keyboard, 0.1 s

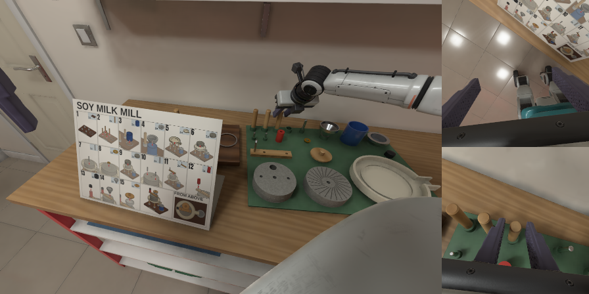R 249 397 627, -4 79 61, 100 0 6, 37. L -299 121 143, 0 100 0, 87 0 50, 128. Base. Head -30 43. Camera 494, 0 68 73, 100 0 0

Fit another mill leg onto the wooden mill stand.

R> d1 x37
